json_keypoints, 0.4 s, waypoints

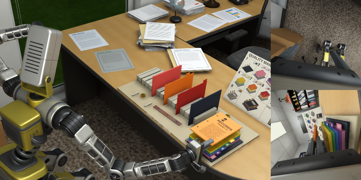R 454 -690 837, 98 -22 0, 0 1 -100, 6. L 309 331 919, 0 0 -100, 0 -100 0, 110. Base. Camera -665 -1153 1972, 62 51 -59, 65 -76 2
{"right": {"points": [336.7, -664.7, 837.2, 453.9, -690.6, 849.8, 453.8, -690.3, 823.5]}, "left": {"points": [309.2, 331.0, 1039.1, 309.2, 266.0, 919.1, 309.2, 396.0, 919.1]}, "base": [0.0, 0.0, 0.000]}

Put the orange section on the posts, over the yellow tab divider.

{"right": {"points": [337.1, -663.6, 821.3, 454.1, -690.6, 838.8, 454.0, -690.2, 802.5]}, "left": {"points": [309.3, 331.2, 1039.0, 309.2, 266.1, 919.0, 309.3, 396.1, 919.0]}}
